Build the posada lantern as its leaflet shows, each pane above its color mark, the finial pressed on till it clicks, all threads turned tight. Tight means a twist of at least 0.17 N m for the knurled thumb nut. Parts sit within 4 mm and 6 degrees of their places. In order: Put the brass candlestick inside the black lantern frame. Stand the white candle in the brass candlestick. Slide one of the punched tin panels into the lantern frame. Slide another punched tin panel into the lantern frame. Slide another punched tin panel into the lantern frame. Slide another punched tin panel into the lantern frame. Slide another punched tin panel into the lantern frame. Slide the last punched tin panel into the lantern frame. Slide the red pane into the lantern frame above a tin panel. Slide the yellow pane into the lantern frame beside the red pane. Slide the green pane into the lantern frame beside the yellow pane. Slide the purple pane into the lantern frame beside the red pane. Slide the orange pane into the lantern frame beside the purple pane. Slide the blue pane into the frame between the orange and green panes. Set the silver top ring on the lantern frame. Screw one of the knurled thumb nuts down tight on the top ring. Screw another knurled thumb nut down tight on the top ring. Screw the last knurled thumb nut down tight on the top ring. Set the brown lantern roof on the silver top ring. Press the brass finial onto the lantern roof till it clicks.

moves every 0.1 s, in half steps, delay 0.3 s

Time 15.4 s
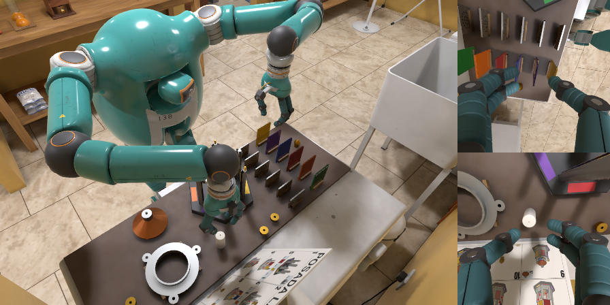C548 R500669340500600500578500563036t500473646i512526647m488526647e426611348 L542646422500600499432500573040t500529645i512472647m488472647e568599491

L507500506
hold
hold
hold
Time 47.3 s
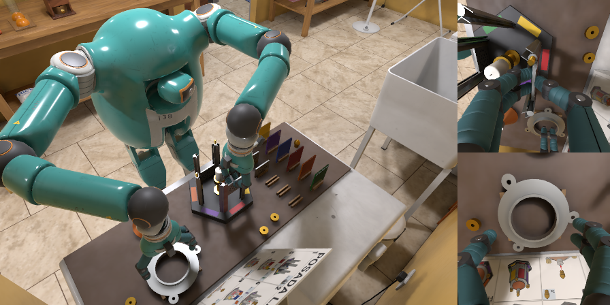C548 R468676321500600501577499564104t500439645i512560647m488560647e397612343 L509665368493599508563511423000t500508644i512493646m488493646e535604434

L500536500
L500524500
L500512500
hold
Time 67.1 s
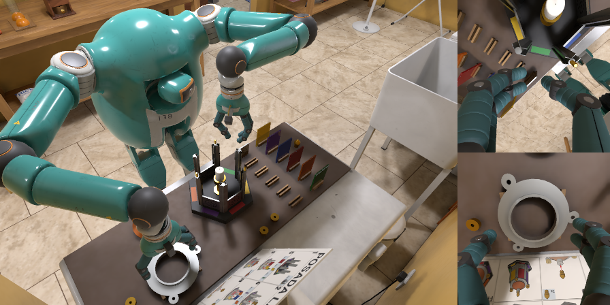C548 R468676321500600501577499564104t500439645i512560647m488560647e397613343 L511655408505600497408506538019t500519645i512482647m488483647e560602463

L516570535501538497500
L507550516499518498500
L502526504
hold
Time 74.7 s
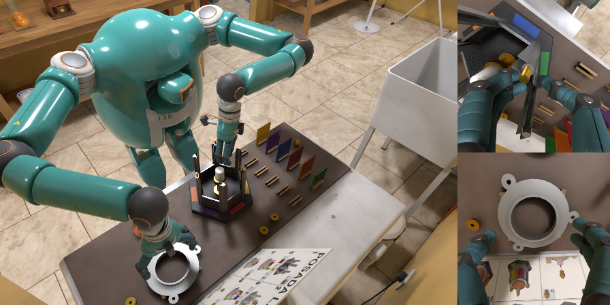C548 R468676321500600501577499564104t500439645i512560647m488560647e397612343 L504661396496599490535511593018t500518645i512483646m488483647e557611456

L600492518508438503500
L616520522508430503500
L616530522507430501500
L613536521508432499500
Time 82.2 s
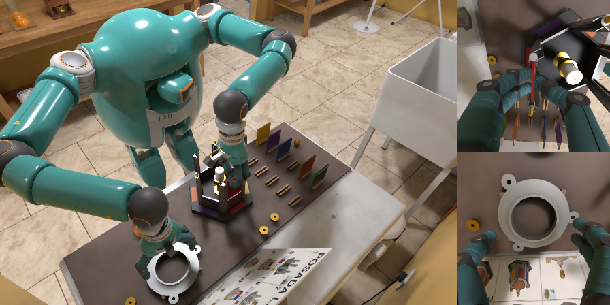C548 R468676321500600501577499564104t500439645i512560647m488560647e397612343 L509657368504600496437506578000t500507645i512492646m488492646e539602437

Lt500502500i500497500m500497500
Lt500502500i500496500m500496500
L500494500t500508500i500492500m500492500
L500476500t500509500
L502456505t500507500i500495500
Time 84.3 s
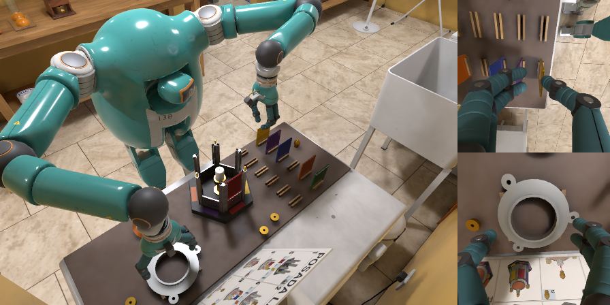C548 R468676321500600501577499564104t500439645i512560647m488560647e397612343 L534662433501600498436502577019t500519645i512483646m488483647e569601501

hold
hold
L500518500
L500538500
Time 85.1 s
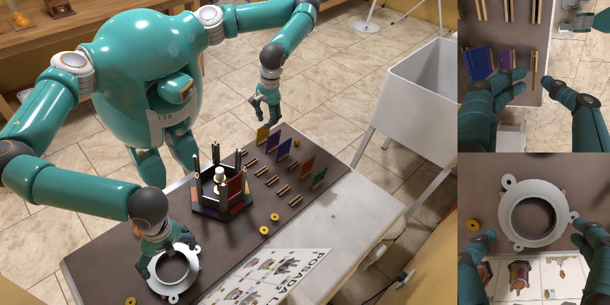C548 R468676321500600501577499564104t500439645i512560647m488560647e397613343 L536669437500600499436501577019t500519645i512483646m488483647e569604503

hold
hold
Lt500495500i500504500m500506499
hold
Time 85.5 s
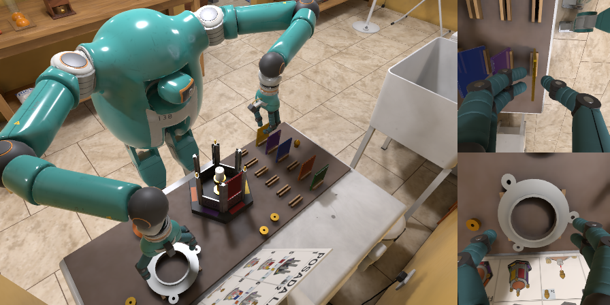C548 R468676321500600501577499564104t500439645i512560647m488560647e397612343 L536673437500600499436501577019t500519645i512483646m488483647e570606503

Lt500495500i500504500m500506500
Lt500495500i500505500m500505500
Lt500495500m500504500
Lt500495500i500505500m500505500
Lt500495500i500505500m500505500
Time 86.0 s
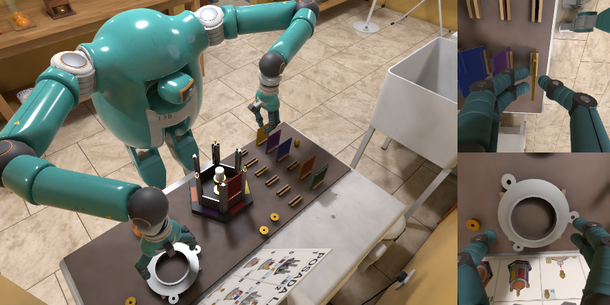C548 R468676321500600501577499564104t500439645i512560647m488560647e397612343 L536673437500600499436501577009t500514645i512486646m488488647e570606503

Lt500500499i500505500m500501500
Lt500501500i500505500
Lt500488494i500508496m500510495
Lt500476487i500515492m500518491
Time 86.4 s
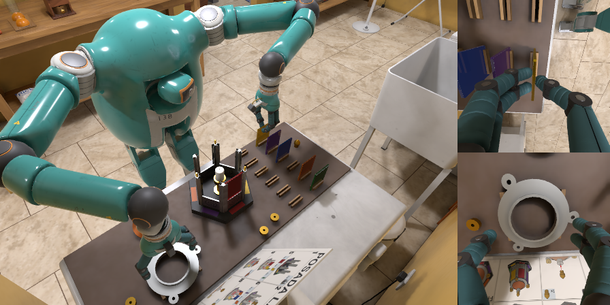C548 R468676321500600501577499564104t500439645i512560647m488560647e397612343 L536673437500600499436501577001t500510646i512491647m488491647e570606503

Lt500468480i500521488m500524487
L500486500t500470481i500521488
L499464498
L493438484500488500500t500472482e495468485
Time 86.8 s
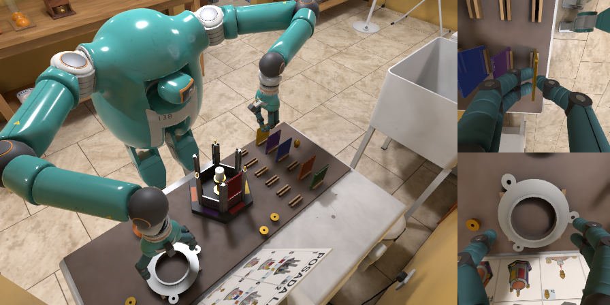C548 R468676321500600501577499564104t500439645i512560647m488560647e397613343 L536673437500600499436501577000t500508645i512493646m488493646e570606503

L483420457500468500500m500524487e495462454
L473414435502452499500
L466418421502442499500
L464422411500440500500
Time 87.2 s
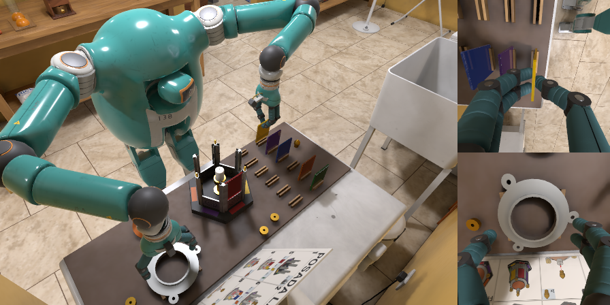C548 R468676321500600501577499564104t500439645i512560647m488560647e397612343 L535663435500600499431501572000t500507645i512493646m488493646e569600499

L462430407500438500500
L462434405500438500500
L461438404500442500500e451460406
L460446402499448498500e443462409
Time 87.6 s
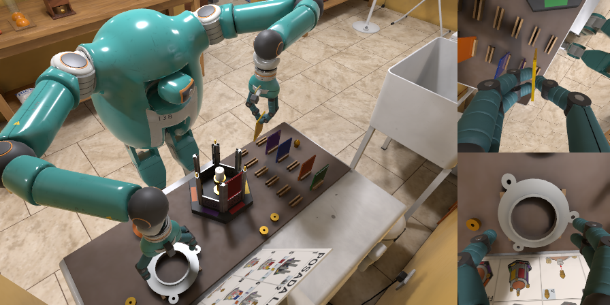C548 R468676321500600501577499564104t500439645i512560647m488560647e397613343 L528646417500600500407500537000t500508645i512493646m488493646e564593478

L458456403499456498500e438470412
L464470415498468501500e443480427
L473482435497482499500e455488448
L484492461497492499500
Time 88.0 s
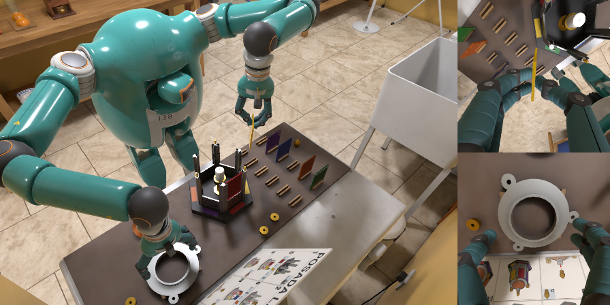C548 R468676321500600501577499564104t500439645i512560647m488560647e397613343 L520633396500600500400500496000t500508645i512493646m488493646e553586458

hold
L501500497
hold
hold
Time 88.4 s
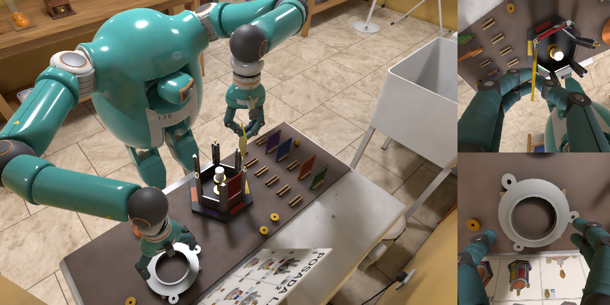C548 R468676321500600501577499564104t500439645i512560647m488560647e397612343 L515630384500600500401500484000t500508645i512493646m488493646e546584450

L498514501499500494500
L498528501500498489500
L498530501
L500526500i500522487
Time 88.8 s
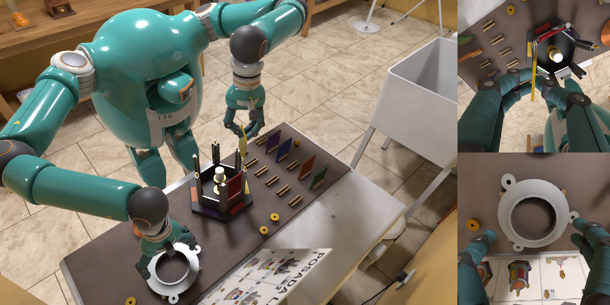C548 R468676321500600501577499564104t500439645i512560647m488560647e397612343 L515630384501600499401501484000t500508645i512493646m488493646e546584450

L500526500
L500532500
L500552500
L500570500
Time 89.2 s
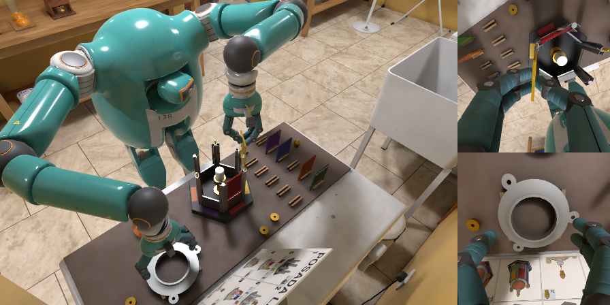C548 R468676321500600501577499564104t500439645i512560647m488560647e397612343 L515636384505600500402505483000t500508645i512493646m488493646e546587449

L500572500
L500562500
L501544502
L498528501
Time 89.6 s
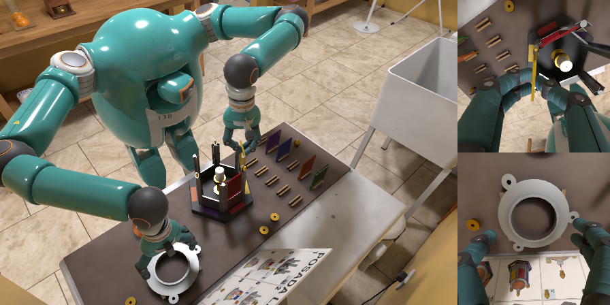C548 R468676321500600501577499564104t500439645i512560647m488560647e397612343 L515648384505600500402505483000t500508645i512493646m488493646e548593448

L500514500
hold
L500500500
hold
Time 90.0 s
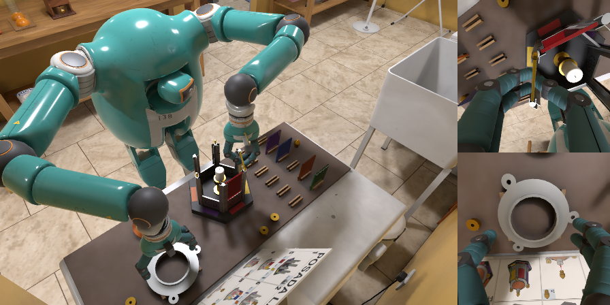C548 R468676321500600501577499564104t500439645i512560647m488560647e397612343 L515657384505600500402505483000t500508645i512493646m488493646e549597448

Lt500479488i500517491m500518491
Lt500492497i500506498m500507498
L500498500t500501500i500499500m500499500
Lt500502500i500498500m500498500
Lt500503499i500497499m500497499
Lt500504499i500496499m500496499
L500494500t500509500i500492500m500492500
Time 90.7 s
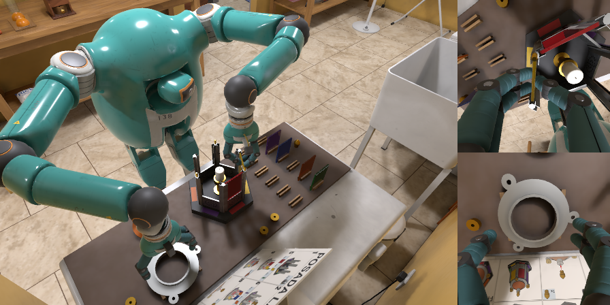C548 R468676321500600501577499564104t500439645i512560647m488560647e397612343 L515657384505600500402505483001t500509645i512491647m488492647e549597448

L500476500t500507501
L506458499500504500500i500495501
L538462502501526502500
L573480506503548501500
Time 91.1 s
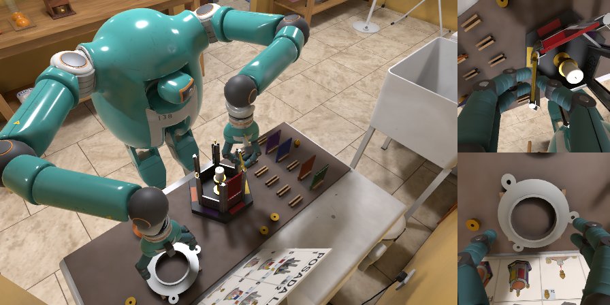C548 R468676321500600501577499564104t500439645i512560647m488560647e397612343 L515656384505600500402505483012t500515645i512486646m488486646e549596448

L598506508503560503500
L609524508502566504500
L611536507502566504500
L609538508501562502500
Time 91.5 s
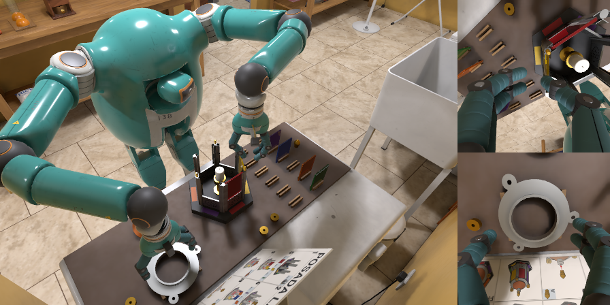C548 R468676321500600501577499564104t500439645i512560647m488560647e397612343 L525650385504600499400504507018t500518646i512483647m488483647e553596454

L609538508501558502500
L609536508501554502500
L606532507500544500500
L600526507498536501500
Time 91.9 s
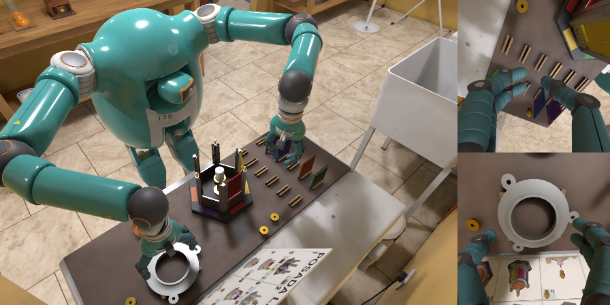C548 R468676321500600501577499564104t500439645i512560647m488560647e397612343 L549657387501600499414502552018t500518646i512483647m488483647e559603461

L578516507500524500500
L552506503
L524502500499504498500
hold
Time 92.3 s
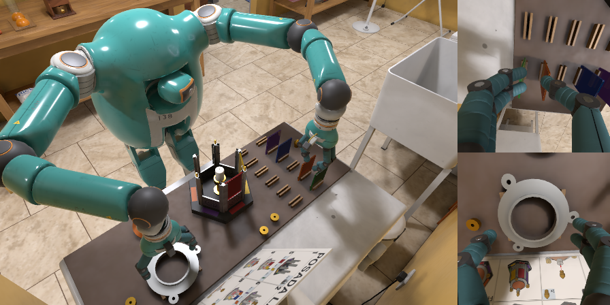C548 R468676321500600501577499564104t500439645i512560647m488560647e397612343 L571664389500600499434500575018t500518646i512483647m488483647e560607462

hold
L500500500
L500502500
L501520502
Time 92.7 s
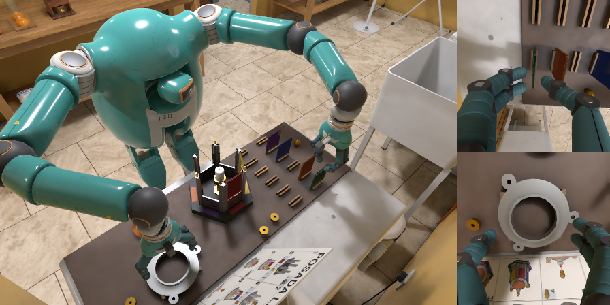C548 R468676321500600501577499564104t500439645i512560647m488560647e397612343 L576664389500600499436501577018t500518646i512483647m488483647e560607462

L501538502
L501544502
L500538500
L500524500
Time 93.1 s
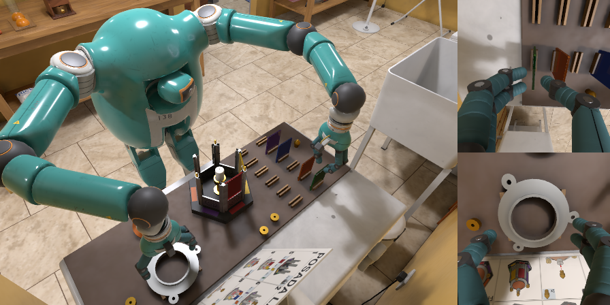C548 R468676321500600501577499564104t500439645i512560647m488560647e397612343 L576668389500600499436501577018t500518646i512483647m488483647e561609462

hold
hold
hold
Lt500496500i500504500m500504500
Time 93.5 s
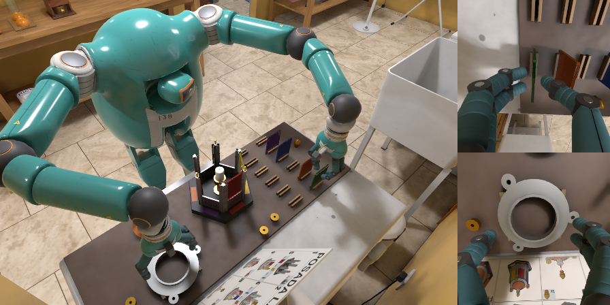C548 R468676321500600501577499564104t500439645i512560647m488560647e397612343 L576673389501600499436501577018t500518646i512483647m488483647e561612462

Lt500495500i500505500m500505500
Lt500495500i500505500
Lt500495500i500505500m500505500
Lt500495500i500505500m500505500
Lt500495500i500505500m500505500
Lt500495500i500505500m500505500
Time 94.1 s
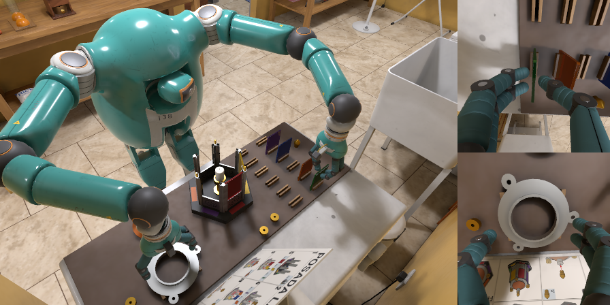C548 R468676321500600501577499564104t500439645i512560647m488560647e397612343 L576674389501600499436501577009t500513646i512487647m488487647e561612462

Lt500499500i500506500m500505500
Lt500494497i500505498m500505498
Lt500482490i500513493m500513493
Lt500471482i500520488m500520488
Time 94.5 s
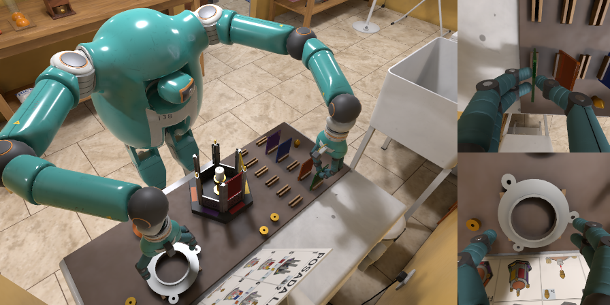C548 R468676321500600501577499564104t500439645i512560647m488560647e397612343 L576673389501600499436501577001t500509646i512491647m488491647e561612462

Lt500470480i500522487m500522487
L500496500t500471481i500523487m500522488
L500474500
L496446502500502500500t500472482
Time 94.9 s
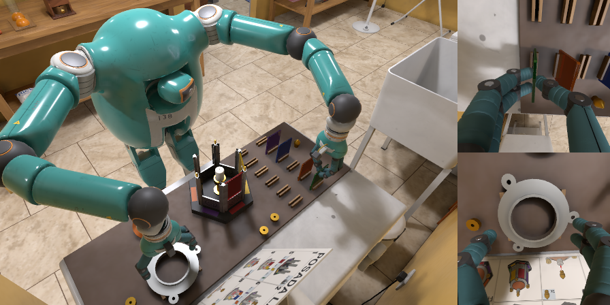C548 R468676321500600501577499564104t500439645i512560647m488560647e397612343 L576674389501600499436501577000t500508645i512493646m488493646e561612462

L479416503500512500500e500450504
L459402506500524500500
L433402506500538500500
L412414509500548500500
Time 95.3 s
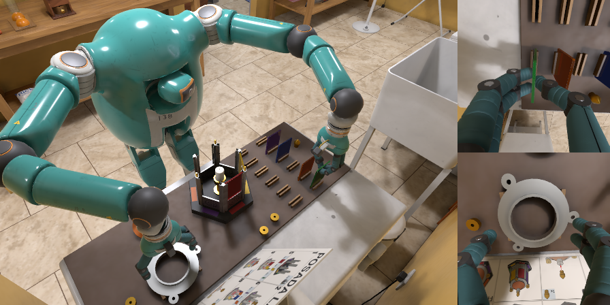C548 R468676321500600501577499564104t500439645i512560647m488560647e397612343 L576666389501600499437501578000t500508645i512493646m488493646e561606463

L399428510502554499500
L391438512503558501500
L387448512501558502500
L385456513501554502500
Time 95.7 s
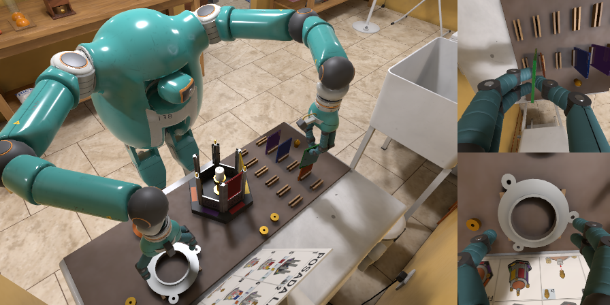C548 R468676321500600501577499564104t500439645i512560647m488560647e397612343 L560646391501600498463502593000t500508645i512493646m488493646e560596465

L380462512500552500500
L379466513500548500500
L380472512501542502500e471476465
L389480511503534501500e468478464
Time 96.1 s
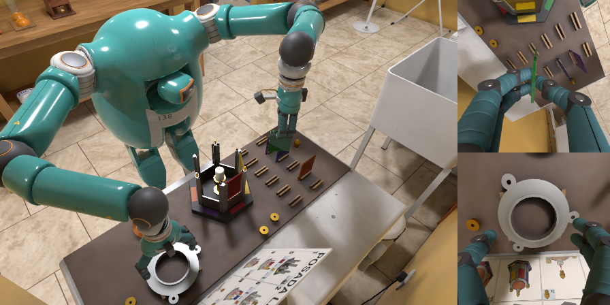C548 R468676321500600501577499564104t500439645i512560647m488560647e397612343 L535635393501600498504502600000t500508645i512493646m488493646e557591462

L412490509501520502500
L440494508501508502500
L471500504
L491500500500502500500
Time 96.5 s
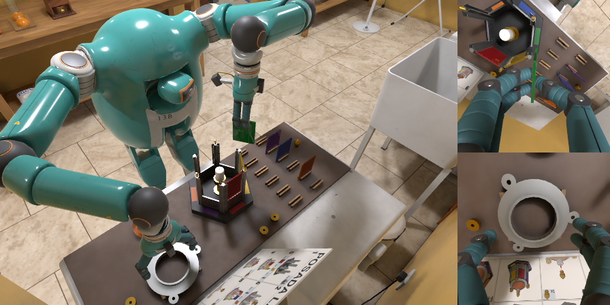C548 R468676321500600501577499564104t500439645i512560647m488560647e397612343 L510630395501600499533501594000t500508645i512493646m488493646e551587455

hold
hold
L501514502495498504500
L501530502492498506500
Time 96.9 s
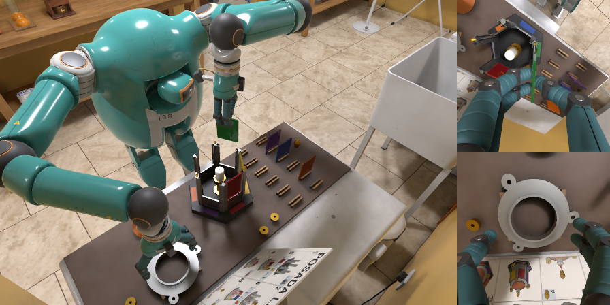C548 R468676321500600501577499564104t500439645i512560647m488560647e397612343 L504630396500600499535501593000t500508645i512493646m488493646e550586453

L503534503
L501528502
L500528500498498501500
L500532500
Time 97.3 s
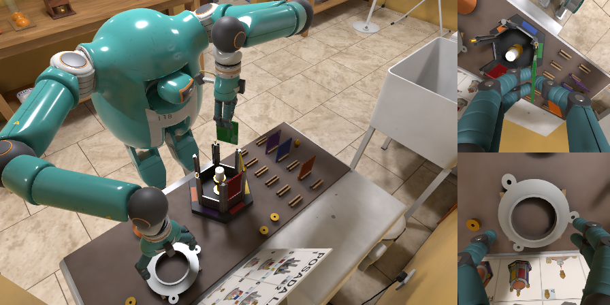C548 R468676321500600501577499564104t500439645i512560647m488560647e397612343 L504634396498600495535505594000t500508645i512493646m488493646e552590455

L500550500
L500568500
L500574500e508532499
L500566500
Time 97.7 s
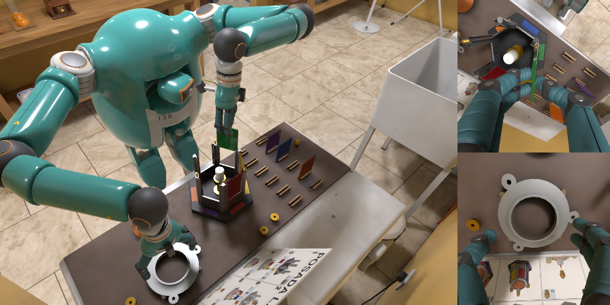C548 R468676321500600501577499564104t500439645i512560647m488560647e397612343 L504640396498600494534506594000t500508645i512493646m488493646e554594455

L500548500
L498528501
L498514501
hold
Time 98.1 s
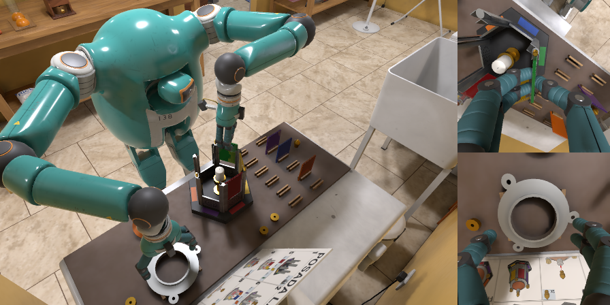C548 R468676321500600501577499564104t500439645i512560647m488560647e397613343 L505655396498600494534506594000t500508645i512493646m488493646e555601455

L500500500
hold
Lt500478488i500518491m500517492
Lt500492497i500506498m500506498
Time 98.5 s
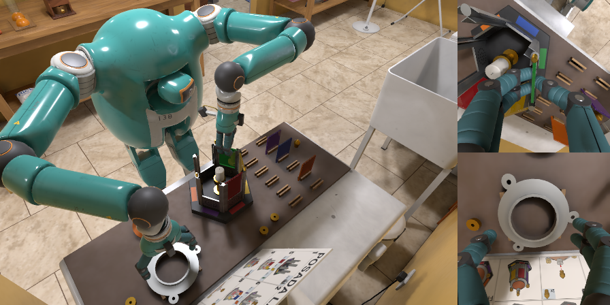C548 R468676321500600501577499564104t500439645i512560647m488560647e397612343 L504658396498600494534506594000t500508645i512493646m488493646e555602455

L500498500t500501500i500499500m500499500
Lt500502500i500498500m500498500
Lt500503499i500497499m500497499
Lt500504499i500496499m500496499
L500494500t500509500i500492500m500492500
L500474500t500507501
L506456504500496500500
